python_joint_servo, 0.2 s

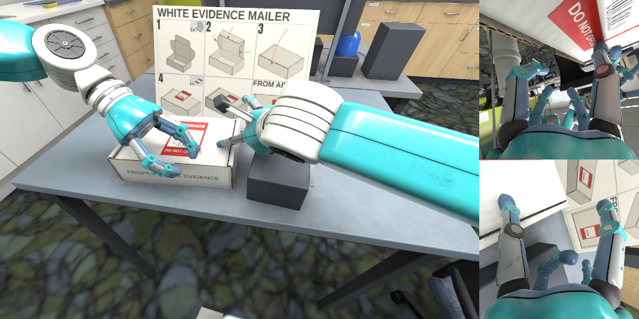R joints 40 7 -65 85 -3 -62 138, 485 65 92, 70 31 -64, 52 -84 16, 126, tips 0 -81 120, 72 0 123, 0 73 123, 17 0 79. L joints 37 59 -63 101 114 -51 -146, 354 174 106, -16 -74 -66, 95 7 -31, 79, tips 0 69 125, 30 0 123, 0 -23 123, -28 0 123. Torso joints 596. Base. Head 14 46. Camera 153 19 352, 68 17 -72, 24 -97 0
right.servo_j([0.690, 0.131, -1.129, 1.482, -0.055, -1.076, 2.405])
right.gripper.move(0.126)
right.move_thumb(0.000, -0.081, 0.120)
right.move_index(0.072, 0.000, 0.123)
right.move_middle(0.000, 0.073, 0.123)
right.move_ring(0.017, 0.000, 0.079)
left.servo_j([0.647, 1.028, -1.107, 1.755, 1.993, -0.883, -2.543])
left.gripper.move(0.079)
left.move_thumb(0.000, 0.069, 0.125)
left.move_index(0.030, 0.000, 0.123)
left.move_middle(0.000, -0.023, 0.123)
left.move_ring(-0.028, 0.000, 0.123)
torso.move(0.596)
base.move(0.000, 0.000, 0.000)
head.move(0.243, 0.801)

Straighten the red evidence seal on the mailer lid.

right.servo_j([0.697, 0.108, -1.153, 1.419, -0.101, -1.103, 2.404])
right.gripper.move(0.125)
right.move_thumb(0.000, -0.064, 0.128)
left.servo_j([0.645, 1.017, -1.116, 1.741, 2.011, -0.911, -2.540])
left.gripper.move(0.072)
left.move_thumb(0.000, 0.066, 0.125)
